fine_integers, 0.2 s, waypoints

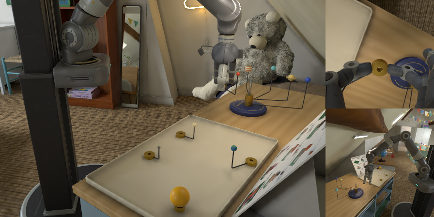R 607 -165 856, -1 1 -100, 39 92 0, 27, tips 0 -27 157, 30 96 176, 0 24 159, -30 108 171. Base. Camera 238 -1188 1207, 12 92 -38, 99 -13 0
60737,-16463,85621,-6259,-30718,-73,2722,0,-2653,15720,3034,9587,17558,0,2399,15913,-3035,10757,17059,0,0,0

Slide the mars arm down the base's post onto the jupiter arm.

65095,-14012,87621,-8611,-30198,-30,1287,0,-1514,15245,3034,9537,17581,0,540,15051,-3034,10915,16924,6,0,3
